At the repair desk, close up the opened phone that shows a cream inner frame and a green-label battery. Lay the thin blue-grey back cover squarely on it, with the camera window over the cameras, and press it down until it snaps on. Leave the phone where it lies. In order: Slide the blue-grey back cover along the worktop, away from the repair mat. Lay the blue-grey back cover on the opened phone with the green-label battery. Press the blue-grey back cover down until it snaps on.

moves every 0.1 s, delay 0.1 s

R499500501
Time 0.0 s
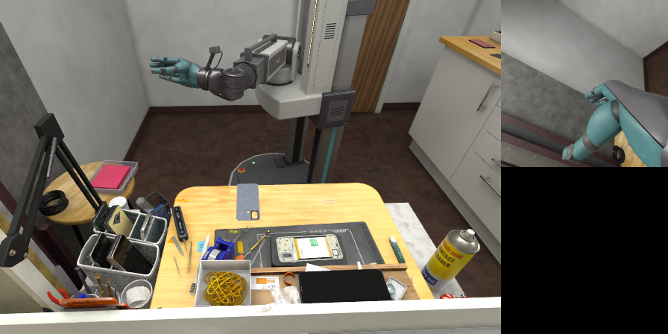C540 R430574451406483469467511594093t515490622i521603619m504605623r487605619l472601598e493587464

R498499501
R497494499499498503500
R494486497499496507500
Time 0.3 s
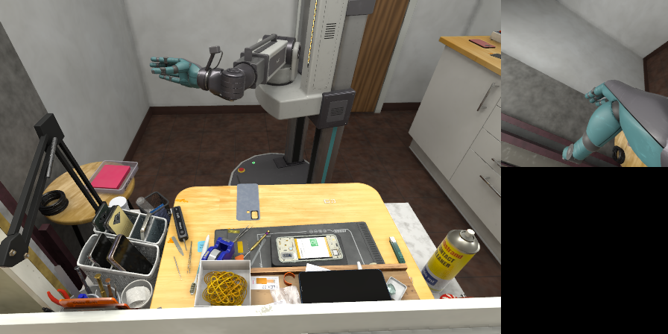C540 R430574451406483469467511594093t515490622i521603619m504605623r487605619l472601598e493587464

R493476495498493511500
R493467492498490515500
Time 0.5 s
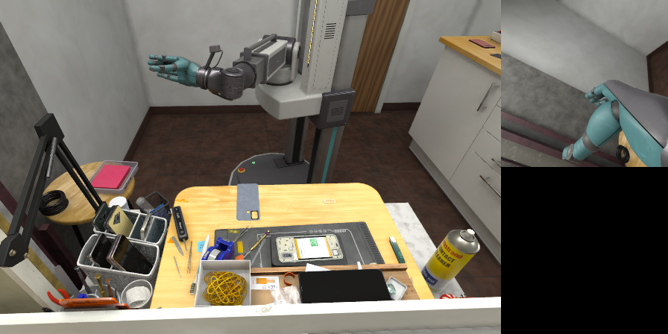C540 R429571450408478467464510593093t515490622i521603619m504605623r487605619l472602598e492586465

R494459489499486519500
R496453485500483522500
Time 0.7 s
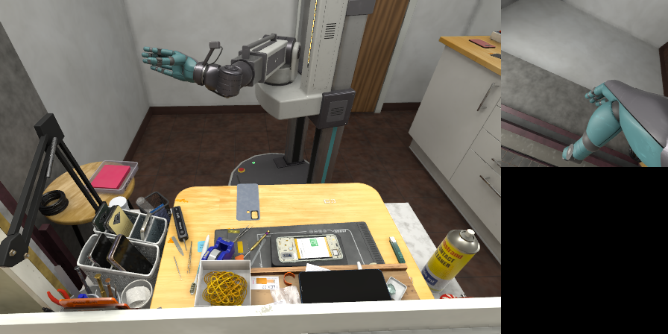C540 R428564448413469461457507590093t515490622i521603619m504605623r487605619l472602598e491585466

R501450482502481523500
R506451478505478524500
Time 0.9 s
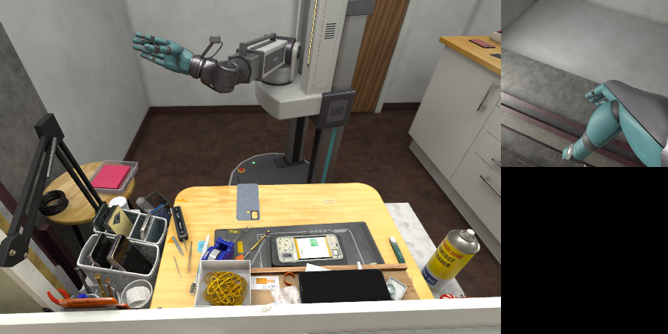C540 R428554445425456451446500584093t515490622i521603619m504605623r487605619l472602598e488583468

R511454475510475524500
R515464472515475523500
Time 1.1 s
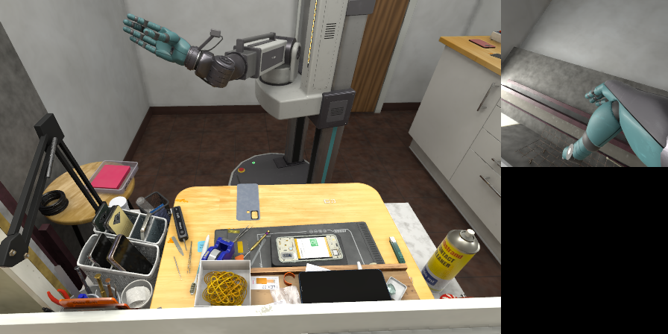C540 R430543439441446439435487575093t515490622i521603619m504605623r487605619l472602598e485581471

R516477471521476519500
R513492471527477515500
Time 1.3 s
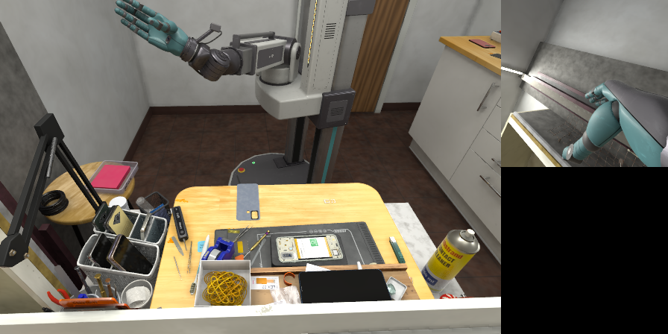C540 R434534433463445425426469560093t515490622i521603619m504605623r487605619l472602598e481579475

R508511473531481509500
R515534466533481499500
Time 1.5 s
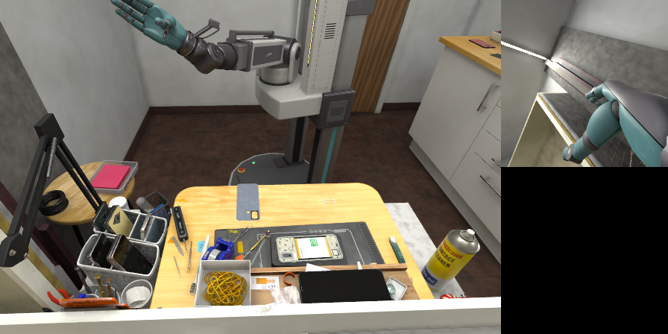C540 R438532426482457411423450540093t515490622i521603619m504605623r487605619l472602598e478577480

R538561453533477487500
R563582445534475478500
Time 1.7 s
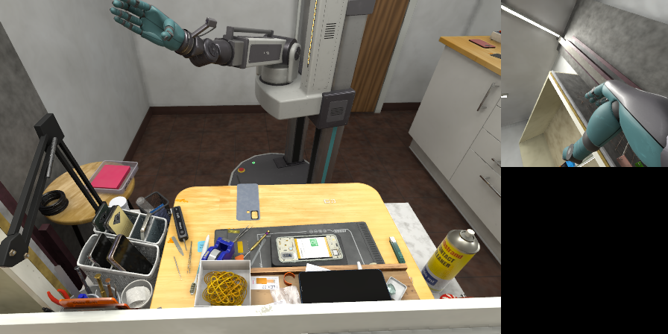C540 R441539418495479402420443517093t515490622i521603619m504605623r487605619l472602598e476575483

R575591452535478474500
R578592467536484473500
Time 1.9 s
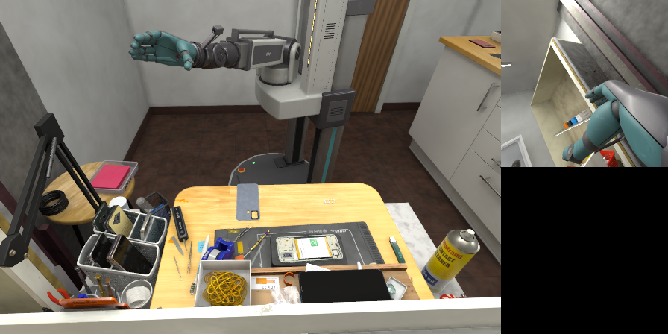C540 R454557406511502401411455489093t515490622i521604619m504605623r487605619l472602598e482578481

R565590484537491475500
R537584496536497479500
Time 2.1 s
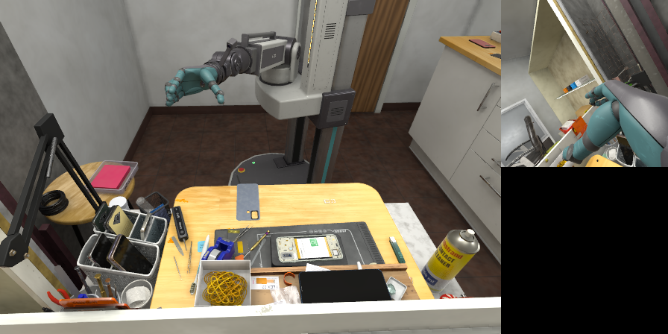C540 R471578399525523406407479470093t515490622i521604619m504605623r487605619l472602598e492581478

R512578503536501483500
R499570508534503485500
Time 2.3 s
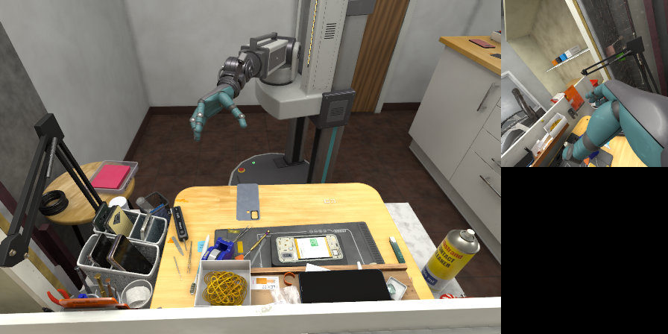C540 R481596398533541415406502465093t515490622i521604619m504605623r487605619l472602598e497583475

R497560512531503487500
R498550515527503489500
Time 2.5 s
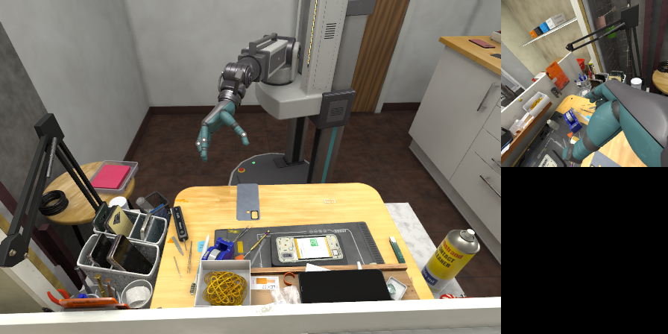C540 R481612400536557426407521470093t515490622i521604619m504605623r487606619l472602598e496585471

R499540516523502490500
R500532516520502492500
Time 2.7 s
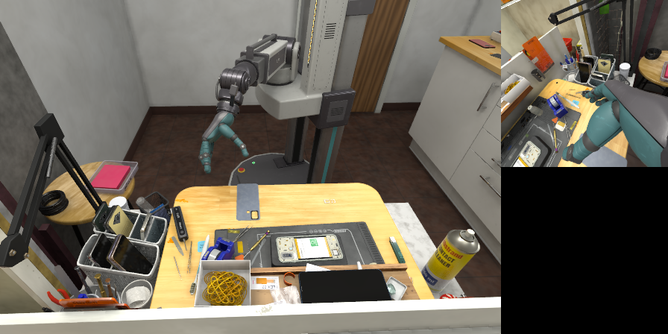C540 R481624403540567438409534478093t515490622i521604619m504605623r487606619l472602598e494587467

R500525514517502494500
R501517511512502495500
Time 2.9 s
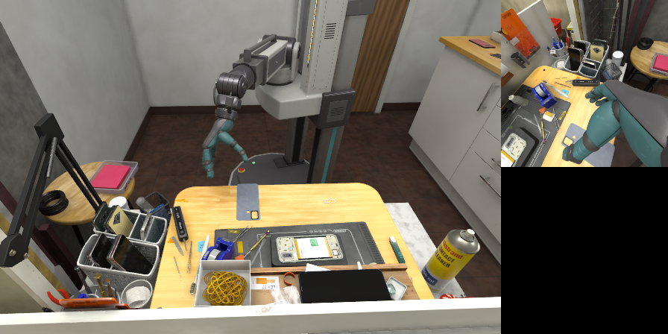C540 R481631407544573447411542485093t515490622i521604619m504605623r487606619l472602598e492588465

R500510507508501497500
hold
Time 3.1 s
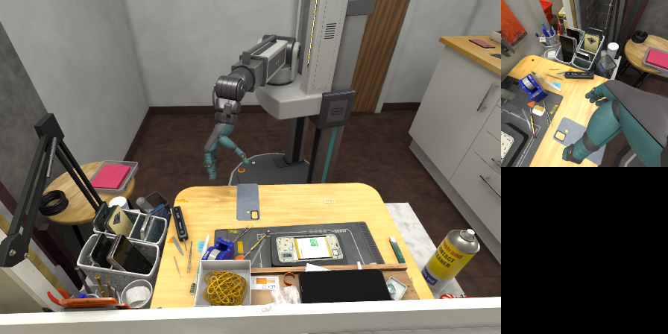C540 R482636409545576453412547490093t515490622i521604619m504605623r487606619l472602598e492589463

hold
hold
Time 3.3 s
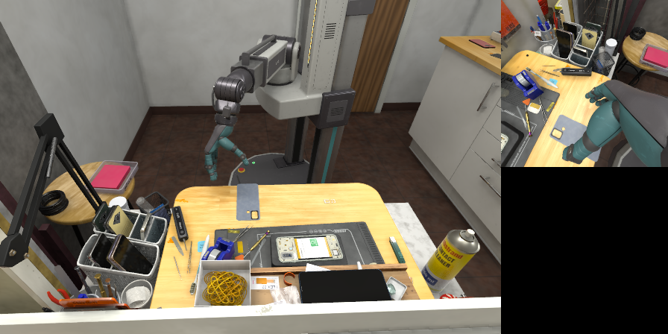C540 R482637410546577456413548492093t515490622i521604619m504605623r487606619l472602598e491589462

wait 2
R498499501
hold
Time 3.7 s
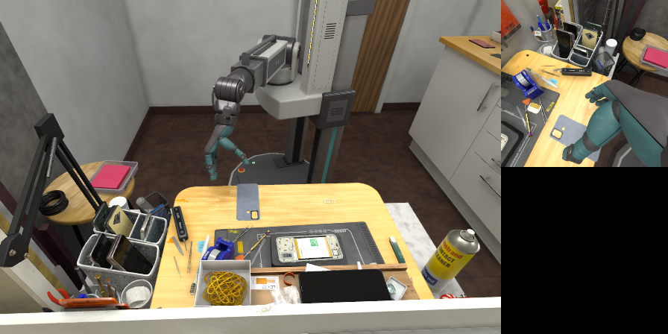C540 R482637410546577456412548492093t515490622i521604619m504605623r487606619l472602598e491589462

hold
Rt500501500i500499500m500499500r500499500l500499500
Rt502516500i500486504m500487501r499500500l500490505
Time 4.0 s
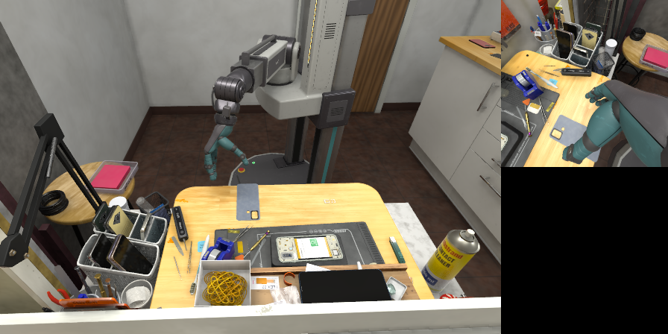C540 R481637410546577456412548492093t515490622i521603619m504605623r487605619l472602598e491589462

Rt503519503i500482504m500481502r499488503l496490505
Rt503523503i501483503m499481501r499482504l496487506
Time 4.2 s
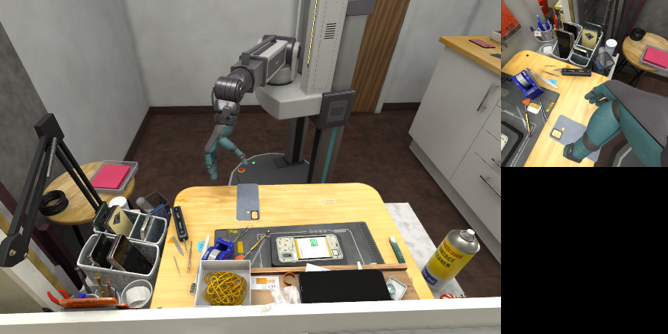C540 R481637410546577456412548492085t516498623i521597621m504599624r487605620l472597601e491589462

Rt503519501i500482501m500483499r499481504l498486504
Ri500484500m500484499r500486501l501486504
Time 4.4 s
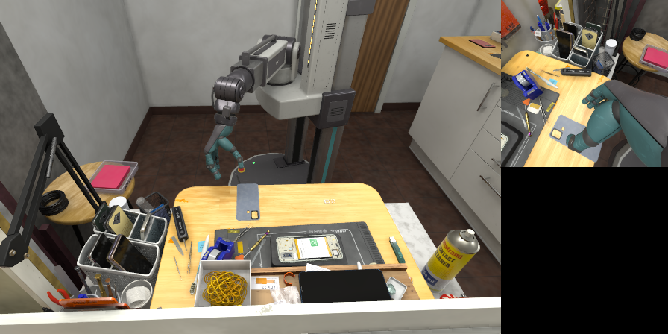C540 R481637410546577456412548492060t518511625i522585623m504586624r486592623l468590604e491589462

Rt501507499m500486499r500491500l503487502
Rt500505499i500490500m500489499r501494499l503489501
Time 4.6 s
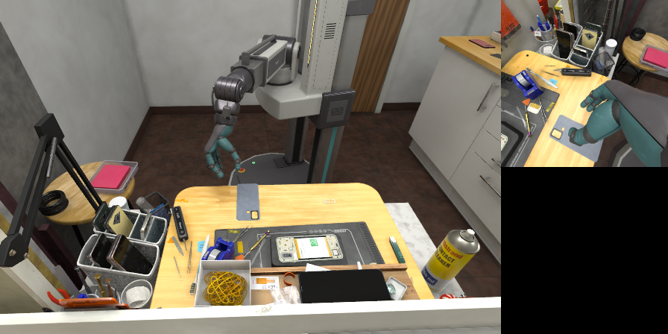C540 R481637410546577456412548492041t519519624i521575623m504576624r486584624l469580607e491589462

Rt500506498r501493499l503491501
Rt501506498r501493499
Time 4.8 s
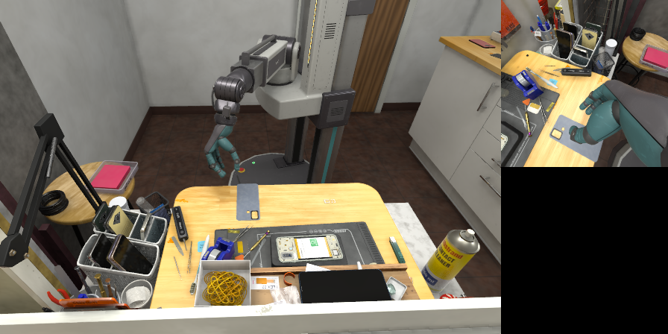C540 R481637410546577456412548492033t519522624i521570623m504570623r487580623l471573607e491589462

Rr500493499l501498500
Rr500495498
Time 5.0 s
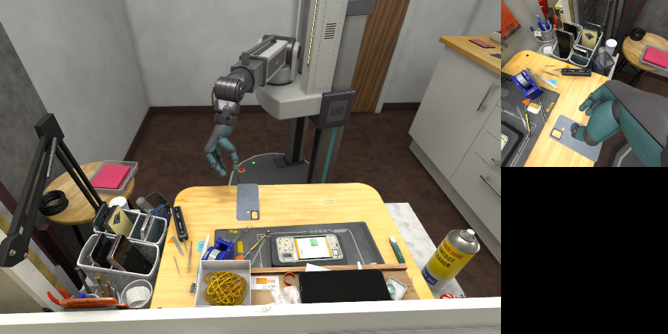C540 R481637410546577456412548492027t520526622i521567623m504568623r487576622l472570608e491589462

Rr500496498l500501500
R499500500t495500500r500495498l500503500
R501503495500502500500l500499500
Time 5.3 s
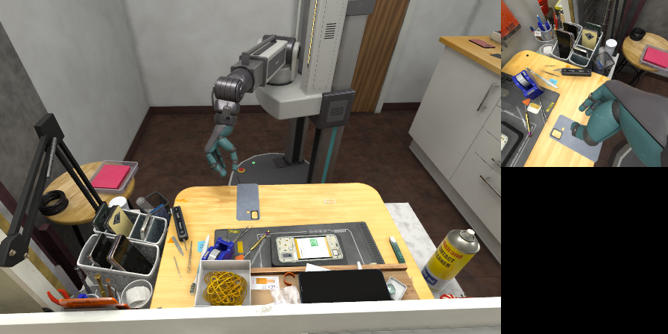C540 R481637410546577456412548492026t520527622i521567623m504568623r487572621l472570608e491589462

R504507489500504500500l500499500
R508513480500508500500t498500500
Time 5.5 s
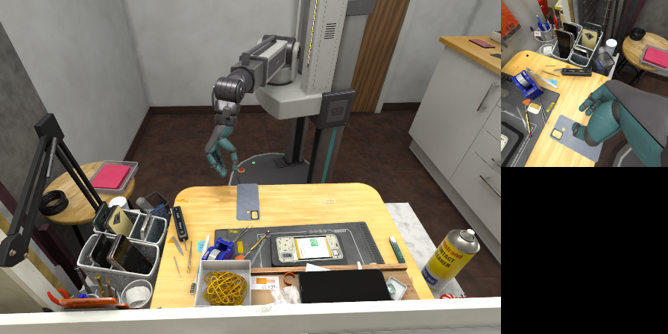C540 R482637409545577455412548493025t517527622i521567623m504568623r487569620l472572608e492590461

R511518472500511499500
R515522465500513499500
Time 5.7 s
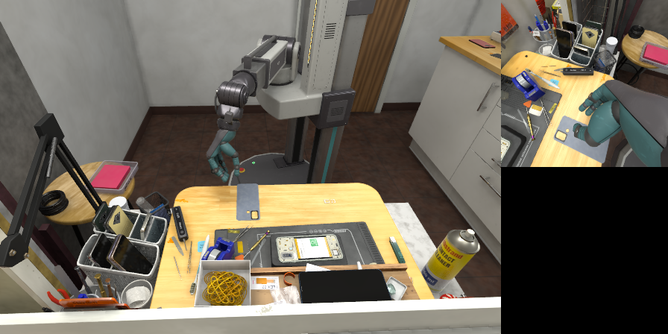C540 R483640405543577453412548498025t515527622i521567623m504568623r487568620l473570608e494592457

R516525461500515500500
R516525461500515500500
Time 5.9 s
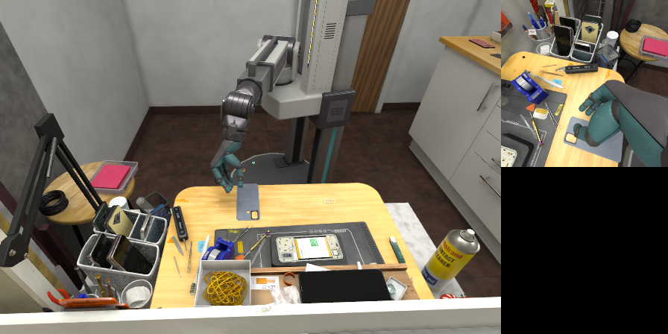C540 R487645397539577449413548506025t515527622i521567623m504568623r487568620l473570608e498596449

R515525463500514500500
R511524473500511500500
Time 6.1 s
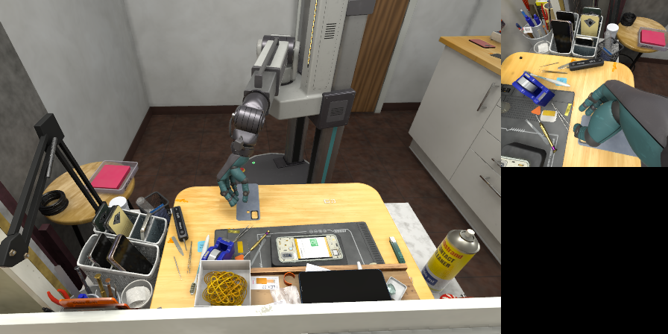C540 R490650389533577445414548516025t515527622i521567623m504568623r487568620l473570608e503600440

R507524484500507500500
R502520493
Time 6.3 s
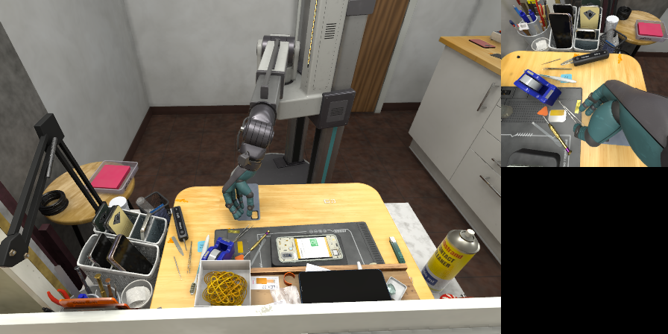C540 R493656382528577443415548523025t515527622i521567623m504568623r487568620l473570608e507605432

R500515499
R500508506
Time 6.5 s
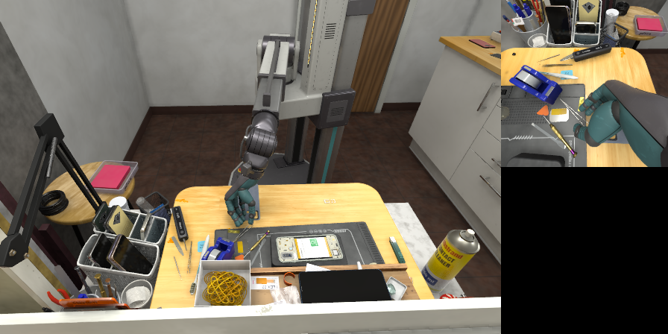C540 R494660380526577442416548526025t515527622i521567623m504568623r487568620l473570608e509609430

R500502512
R501500515
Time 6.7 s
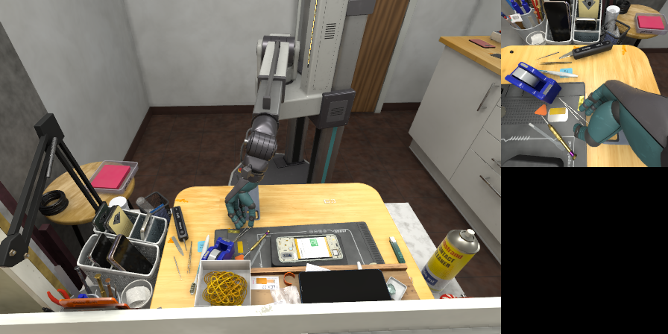C540 R494662381526577442416548525025t515527622i521567623m504568623r487567619l473570608e509610431

R501500516r500502500
R501500516r500503500
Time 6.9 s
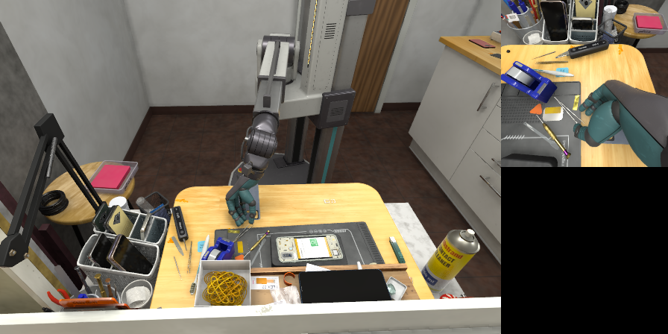C540 R494662384526577442416548525025t515527622i521567623m504568623r487566619l473570608e509610434

R500500516
R500500516
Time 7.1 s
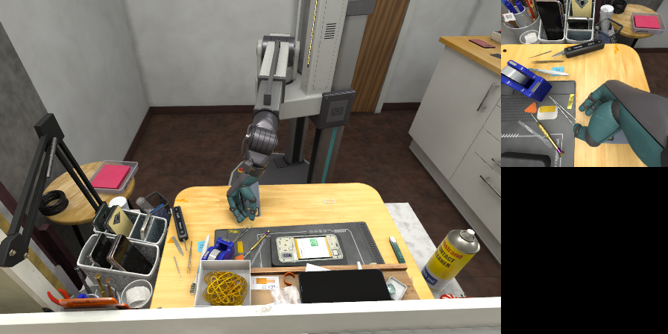C540 R495662387526577442416548525025t515527622i521567623m504568623r488567619l473570608e510610437

R501500516
R501500515r500503501l500501500
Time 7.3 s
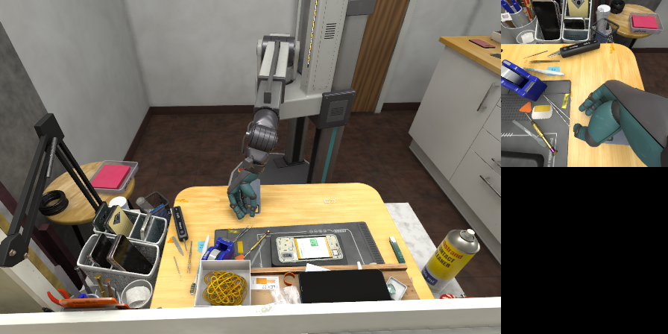C540 R495662390526577442416548525025t515527622i521567623m504568623r488567619l473570608e510610441

R501499512l500500499
R500493507
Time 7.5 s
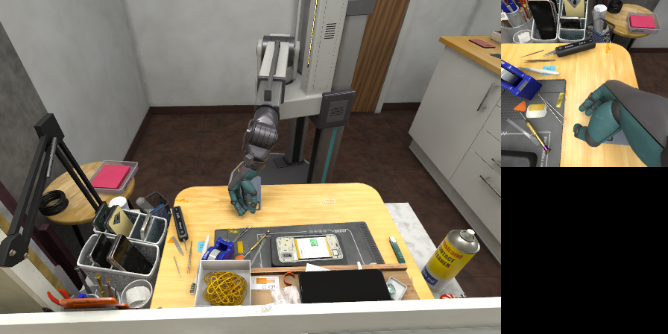C540 R495662394526577442416548525025t515527622i521567623m504568623r488567619l473570608e510610444

R499486503500500499500r499503501
R495478506501496495500r499500500l500500501
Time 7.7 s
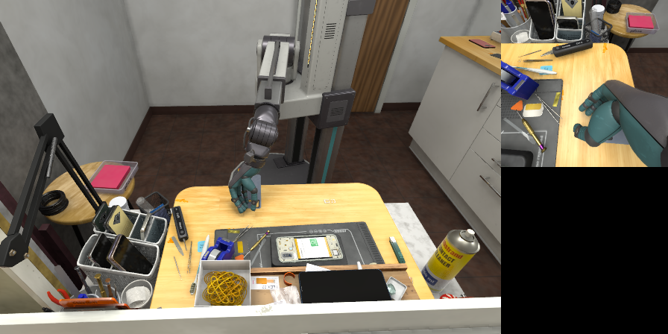C540 R495661395526577442416548525025t515527622i521567623m504568623r488569620l473570607e510610445

R491475512502491491500r500499500l500499501
R486483522503485485500r500498499l500500501
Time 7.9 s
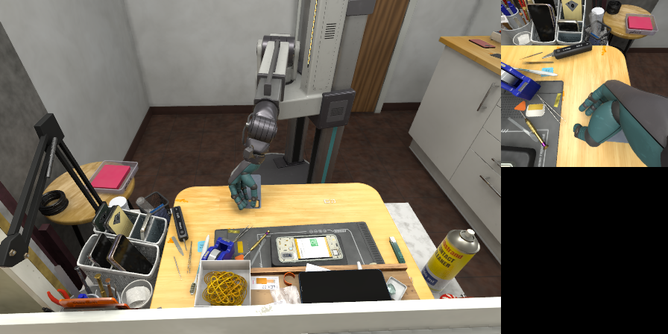C540 R495657396530577443417550524025t515527622i521567623m504568623r487570620l473570607e509606446

R483494529503481480500
R482500533504479477500
